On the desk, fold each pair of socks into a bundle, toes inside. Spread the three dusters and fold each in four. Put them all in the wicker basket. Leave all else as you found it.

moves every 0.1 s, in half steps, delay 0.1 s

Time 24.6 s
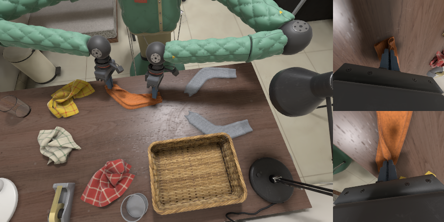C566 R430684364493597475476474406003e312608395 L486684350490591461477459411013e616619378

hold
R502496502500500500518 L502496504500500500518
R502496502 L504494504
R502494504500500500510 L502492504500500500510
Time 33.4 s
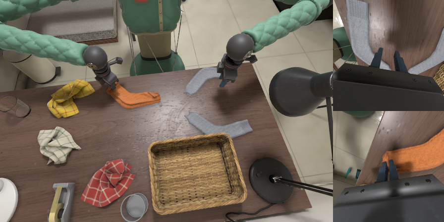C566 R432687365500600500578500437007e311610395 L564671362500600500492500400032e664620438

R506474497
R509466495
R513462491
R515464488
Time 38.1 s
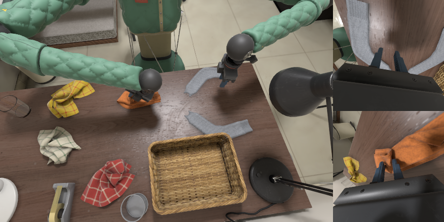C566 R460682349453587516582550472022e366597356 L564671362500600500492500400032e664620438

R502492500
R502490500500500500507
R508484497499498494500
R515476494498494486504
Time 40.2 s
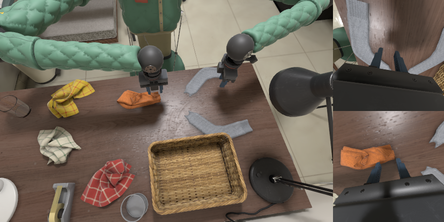C566 R487671350500600500599500514042e362601357 L564671362500600500492500400032e664619438

R505516509500498500496
R507524513500496500500
R507530513500494500494
R505536511500494500500
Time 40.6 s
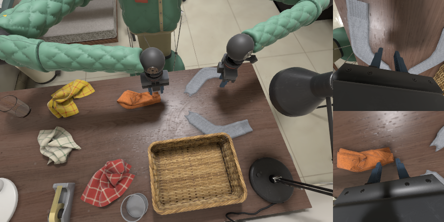C566 R489677352500600500599500517036e364604355 L564671362500600500492500400032e664619438

R503538508500496500500
R500538504e511522493
R498534502
R498528502
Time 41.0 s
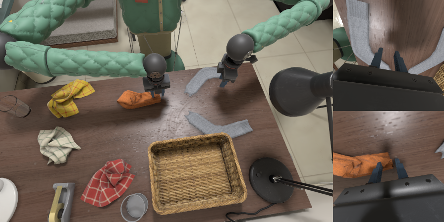C566 R490685352499600500598501519036e366608354 L564671362500600500492500400032e664619438

R498522502
R500510500
hold
R498506502
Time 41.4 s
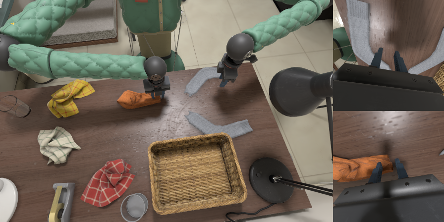C566 R490687352499600500598501519036e366609354 L564671362500600500492500400032e664619438

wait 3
R496506500500500498494
R496506500500500498488
R494506501
R496506502500498498493
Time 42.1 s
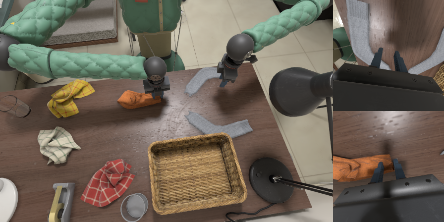C566 R489687352499600500598501519024e366609354 L564671362500600500492500400032e664619438

R494506501
R496506502500500498493
R494506501
R494506501500500498496
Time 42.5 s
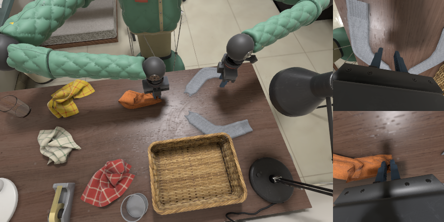C566 R488687352499600500598501519012e365609355 L564671362500600500492500400032e664619438

hold
R496506502500500498495
R494506501
R494506501500500500500
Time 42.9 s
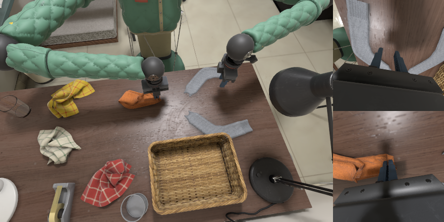C566 R488687352500600500598500519003e363610355 L564671362500600500492500400032e664619438

hold
hold
R494498501
R490488501
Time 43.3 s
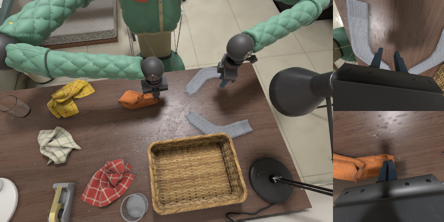C566 R487687352500600500598500519003e363610355 L564671362500600500492500400032e664619438

R488476501
R486466500
R482462500
R478460500
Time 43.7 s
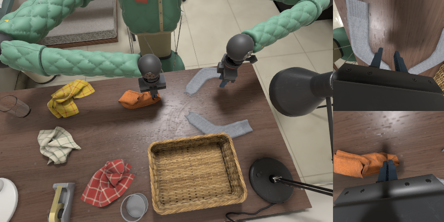C566 R484682352500600500598500519003e360607357 L564671362500600500492500400032e664619438

R476462497500502500500e481482512
R472464497500504500500e478482514
R468468496500504500500
R464472496500504500500
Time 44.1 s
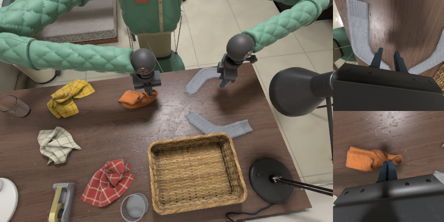C566 R479674351500600500599500517003e354603361 L564671362500600500492500400032e664620438

R462478496500506500500
R462482498500508500500
R462486498500508500500
R464490498500506500500
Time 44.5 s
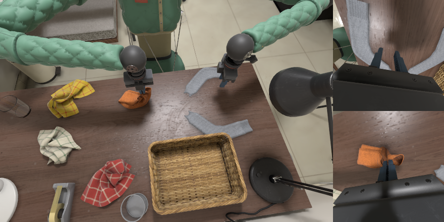C566 R471671350500600500599500512003e347602365 L564671362500600500492500400032e664620438

R468492496500506500500
R474494499
R484496500500502500500
R494498501500502500500
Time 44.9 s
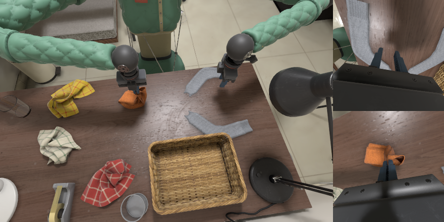C566 R466670349500600500600500509003e342602368 L564671362500600500492500400032e664620438

hold
hold
hold
hold
R492500501501502494500e489504507
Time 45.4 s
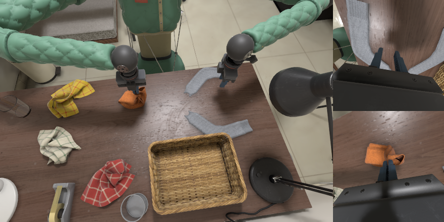C566 R466670349500600500600500509003e342602368 L564671362500600500492500400032e664620438

R486500500499504488500
R480502502500506484500
R476504501500508482500
R474508501500508478500
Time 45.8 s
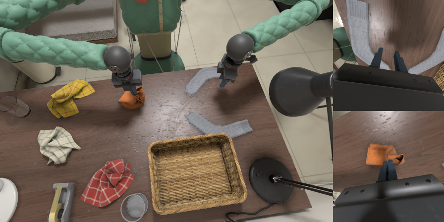C566 R462671349510600500599490505003e334605374 L564671362500600500492500400032e664620438

R474508501501508476500
R474510501501508476500
R473512503501508476500
R475512503501508474500
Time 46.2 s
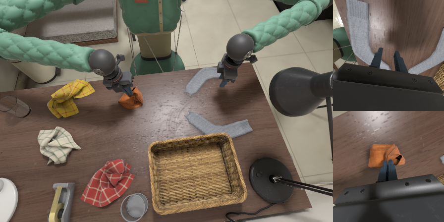C566 R457673349527596499596473499003e321612384 L564671362500600500492500400032e664620438

R476512501499506474500
R478516502499506476500
R479518504499506476500
R479518504499506476500
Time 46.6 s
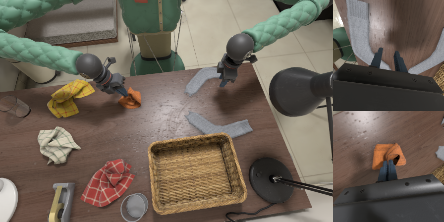C566 R452677349543590497590456495003e311620396 L564671362500600500492500400032e664620438

R482516502498504478500
R488514503498504484500e479514530
R492510503499502488500
R496504502499502494500
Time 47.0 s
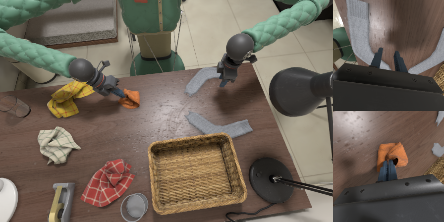C566 R449680349555584495583445493003e305623404 L564671362500600500492500400032e664620438

hold
hold
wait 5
R500496502500500498510
R500496502500500498504
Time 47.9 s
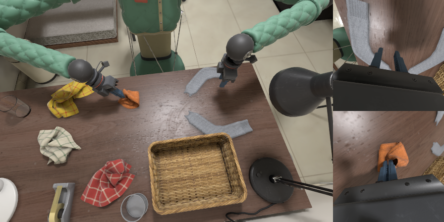C566 R449681349555583495583445493003e304623404 L564671362500600500492500400032e664620438

R500496502500500500505
R498496504
R498494504500500500517
R496494502
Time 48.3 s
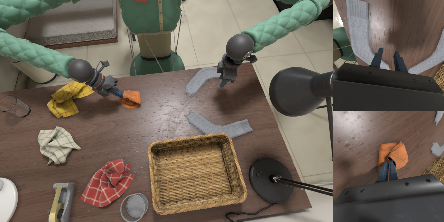C566 R449681350555583495583444493017e304623405 L564671362500600500492500400032e664620438

R494490501500500500507
R490486503502500504500
R484476502501502508503
R478458502503504512500
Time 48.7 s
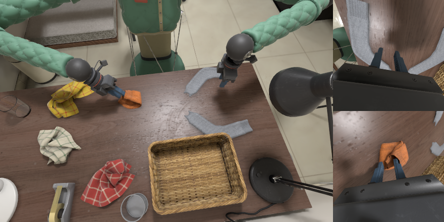C566 R447679350554584495584446492032e303622406 L564671362500600500492500400032e664620438

R478452502504508517500
R486456500506512521500
R498464498507516523500
R505468494507518525500
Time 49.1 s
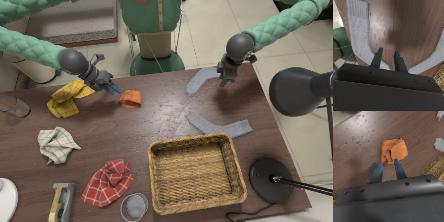C566 R444670349542590495589457484032e306616402 L564671362500600500492500400032e664620438

R513470491507520525500e547460441
R519472488507522525500
R528472483507522527500
R534476482507520525500
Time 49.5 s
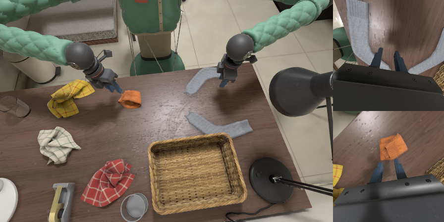C566 R447664347524597495592476468032e317608390 L564671362500600500492500400032e664620438

R540480480507518523500
R545486479507518523500
R547488479506516521500
R540492484504514517500
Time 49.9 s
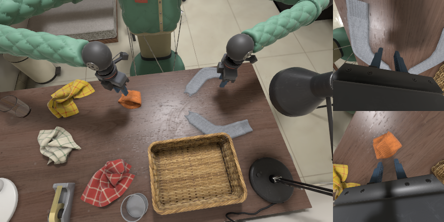C566 R456661342506600499589494455032e333600375 L564671362500600500492500400032e664620438

R525494491501510510500e550484465
R510496497500504504500e526490483
hold
hold
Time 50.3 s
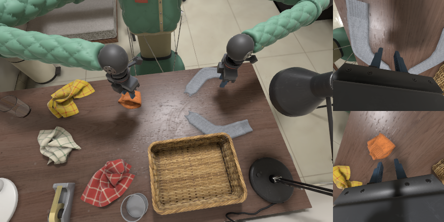C566 R461660340500600500586500450032e339597371 L564671362500600500492500400032e664620438

hold
hold
R512498499500506500500 L504502500500502500500
R525500497500514500500 L508508501
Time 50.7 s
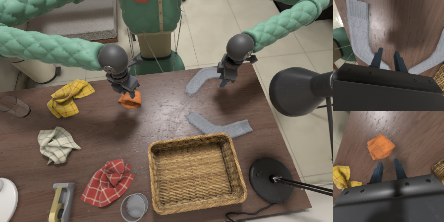C566 R462660340500600500586500448032e340597371 L565671362500600500491500400032e664620439

R539502494500522500500 L514514498500504500500
R547502493500528500500 L517518494
R553504490500532500500 L519520490498504500500
R555506490500532500500e558496466 L519520488498506500500
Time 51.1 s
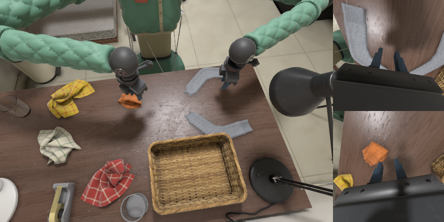C566 R472661338499600500574501433032e349597365 L568676360500600500488500401032e665621441

R557506490500534498500 L522518484500506500500
R559506491498534498500 L522514480500506500500e498502496
R558510488498534500500 L521512478500506500500
R557512490498534500500 L519512476
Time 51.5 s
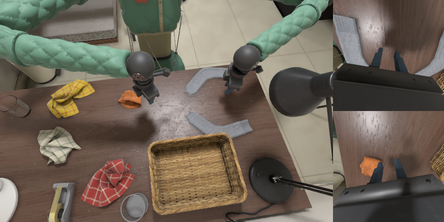C566 R485663335500600500555500416032e361595358 L573680356500600500484500401032e665622442

R557512490500534500500 L521512474500504500500
R559512491500532500500 L521508472498506500500
R560512489500530498500 L521504470
R560514489498530498500e565506477 L522502468
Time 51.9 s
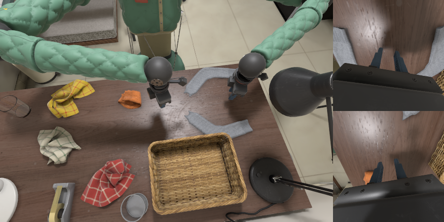C566 R498667333500600500533501406032e374596353 L578682349500600500481500402032e665623441

R560516489498530500500 L525502461
R562516487498528500500 L527500453
R562520487500528498500 L526500447e486498466
R562522487500528498500 L525500442
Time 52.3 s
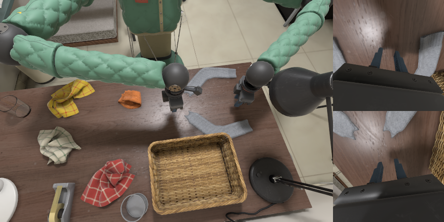C566 R511671330500600500512500401032e387597349 L584683339499600500481500402032e663623438

R558524486500528500500 L523500440
R557526490498530500500 L521500438
R555530492498528500500 L513500437
R551532496498524500500 L505500436
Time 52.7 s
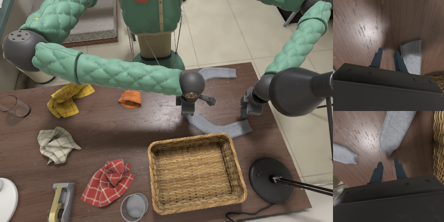C566 R524677327499600500491500400032e401600346 L589684326499600500481500402032e660624430

R543536497498518498500 L496502443
R532538498500514498500 L491504453e473500451
R518536502e533526494 L491510473e482504464
R504528502 L495514491
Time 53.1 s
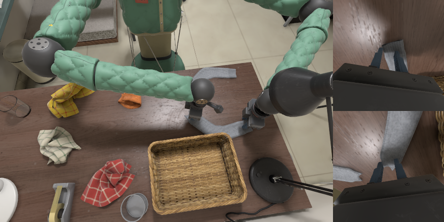C566 R531686326500600501480501402032e409605345 L588686316500600500481500402032e656624422

R500514504498500500500 L498510502
hold
R498500502
hold
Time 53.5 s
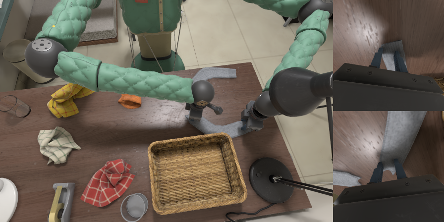C566 R531688326500600500480500402032e409605345 L588688316500600500481500402032e656625422

hold
R498500502500500500494 L500498502500502500494
hold
hold
hold
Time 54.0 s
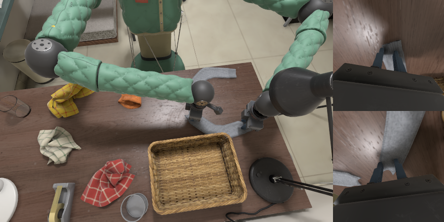C566 R531688326500600500480500402032e409605345 L588688316500600500480500402026e656625422

hold
hold
R498502502500500500495 L498498502500500498495
hold
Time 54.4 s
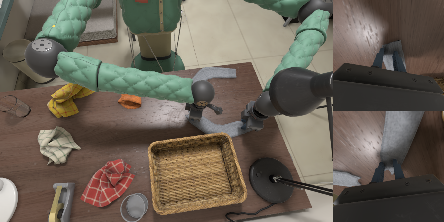C566 R531688326500600499480499402021e409605345 L588688316500600500480500402021e656625422

L498498502500500500500
hold
hold
R498500502500500500494 L498498502500500500494
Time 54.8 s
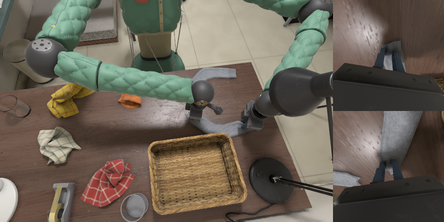C566 R531688326500600499480499402021e409605345 L588688316500600500480500402021e656625422

hold
R498502502500500500495 L498498502500500500495
hold
R498500502502500500497 L498498502500500500497
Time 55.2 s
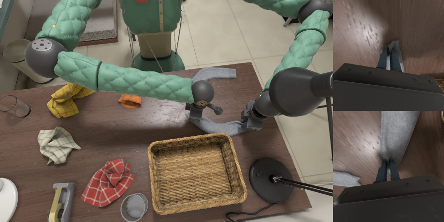C566 R531688326500600499480499402010e409605345 L588688316500600500480500402011e656625422

hold
R498502502
hold
R498502502500498500495 L498498502500500500495
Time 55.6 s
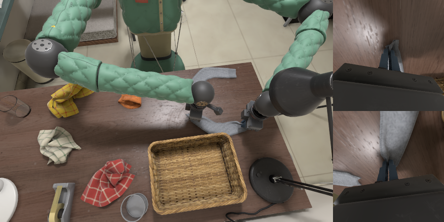C566 R531688326500600500480500402005e409605345 L588688316500600500480500402005e656625422

hold
R498502502500500500500
hold
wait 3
R497494512 L497490510500498500500
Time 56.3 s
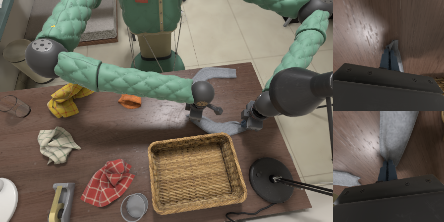C566 R531688326500600500480500402003e409605345 L588688316500600500480500402003e656625422

R494486521500498500500 L496482522
R492482531500496500500 L494478536500496500500
R492480535500494500500 L491478543500494500500
R489482541500492500500 L492482551500492500500
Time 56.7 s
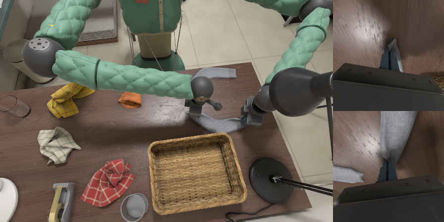C566 R530685332500600500483500401003e407603345 L587685322500600500483500401003e658624426

R487486543500492500500 L492486557500492500500
R487488545500492500500 L489490561500492500500e515498530
R489490543500490500500 L489490559500492500500e513496528
R489490543500490500500 L491488559500492500500
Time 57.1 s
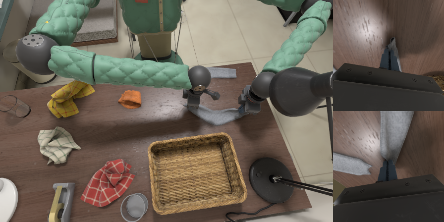C566 R528683341500600499489499401003e405601346 L585683334500600499489499401003e662623435

R489490541502492500500 L491490559502492500500
R490486537502492500500 L491486559502492500500
R490484535500492500500 L490486557502490500500
R490478531502490498500 L492478553502490500500
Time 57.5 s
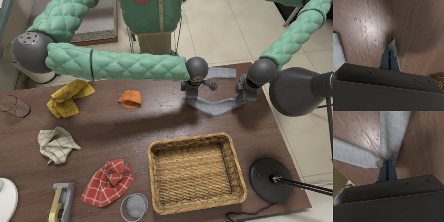C566 R526681349500600500495500400003e403600346 L584681346500600500496500400003e665623442

R490470531506488499500 L492470551504490500500
R491462527508488501500 L490460549506488501500
R493456527506490501500e502486502 L491456547508488501500e505486511
R493452527506490501500e502486502 L493452547508490499500
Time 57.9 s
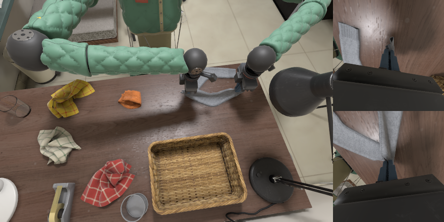C566 R525674354500600504503504400003e401597347 L582674357499600504504504400003e667620448

R493452527508488501500e500488502 L493452547508490499500
R493460525508488501500 L491458547508488501500
R493466525508488501500 L490466549508488501500
R495476530510488501500 L490474551510488501500
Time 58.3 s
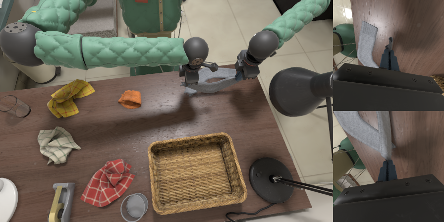C566 R524666360498600509512509401003e399594347 L581665367499600509512509401003e668618452

R492484533514488502500 L490482557516488502500
R492490535518488504500 L487488561520488504500
R492490537522488504500 L487490565520486504500
R494492538522486504500 L487492565520486504500
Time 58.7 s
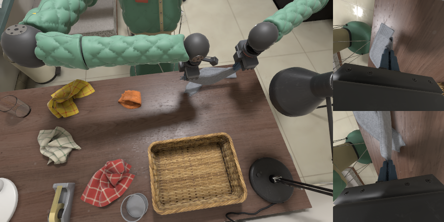C566 R522663367495598521520522404003e400596347 L579663379495598521521521404003e670618457

R494492540520486504500 L487492565522486504500
R494494540520486504500 L485494565521488506500
R494496540519488506500 L485496565521488506500e503498523
R492500539519488506500 L485500565519488506500
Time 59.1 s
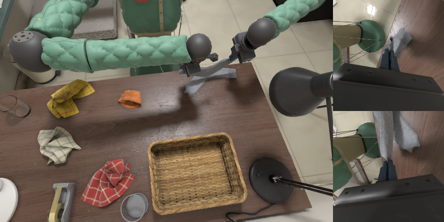C566 R521662375489593534528536411003e402601346 L576662393489593534528536411003e671619462

R494502540519488506500 L485500561519488506500
R494506538517490506500 L486504557517488506500
R494508534517490506500e525526495 L488506553517490506500
R495506530513492506500 L489506543513492506500
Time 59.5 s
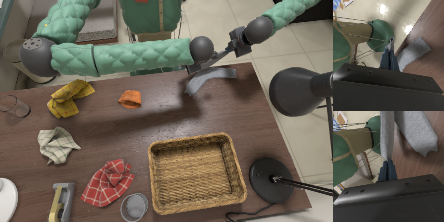C566 R520664383481587545533549419003e405606345 L573664405482587545533548419003e672620469

R496504522510494503500 L492504533509494505500
R496502514506496503500 L494502519506496503500
hold
L498496502
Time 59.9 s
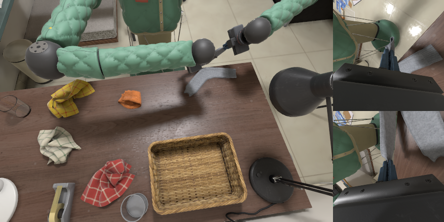C566 R520665386478585548534553423003e407608344 L572665409478585548535553423003e673620472

hold
hold
hold
hold
